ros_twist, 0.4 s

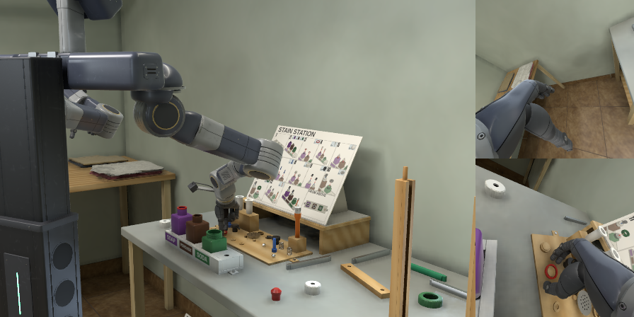R 570 -115 25, 0 0 -100, 92 39 0, 44, tips 15 17 125, 24 76 126, 7 76 125, -10 41 66, -21 39 59. L 543 458 329, 0 0 -100, -100 0 0, 96, tips 15 12 123, 21 -106 124, 4 -106 125, -13 -107 122, -28 -104 102. Base. Camera -936 -930 564, 88 44 -17, 45 -89 0

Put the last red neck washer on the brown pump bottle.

right_twist: {linear: {x: 0.001, y: 0.000, z: -0.005}, angular: {x: 0.00, y: 0.00, z: 0.00}}
right_gripper: {position: 0.027}
right_thumb: {thumb_x: 0.000, thumb_y: 0.017, thumb_z: 0.000}
right_index: {index_x: 0.000, index_y: -0.019, index_z: 0.000}
right_middle: {middle_x: 0.000, middle_y: -0.017, middle_z: 0.000}
right_ring: {ring_x: 0.000, ring_y: 0.000, ring_z: 0.000}
right_little: {little_x: 0.000, little_y: 0.000, little_z: 0.000}
left_twist: {linear: {x: 0.000, y: 0.000, z: 0.000}, angular: {x: 0.00, y: 0.00, z: 0.00}}
left_gripper: {position: 0.096}
left_thumb: {thumb_x: 0.000, thumb_y: 0.000, thumb_z: 0.000}
left_index: {index_x: 0.000, index_y: 0.000, index_z: 0.000}
left_middle: {middle_x: 0.000, middle_y: 0.000, middle_z: 0.000}
left_ring: {ring_x: 0.000, ring_y: 0.000, ring_z: 0.000}
left_little: {little_x: 0.000, little_y: 0.000, little_z: 0.000}
cmd_vel: {linear: {x: 0.000, y: 0.000}, angular: {z: 0.000}}
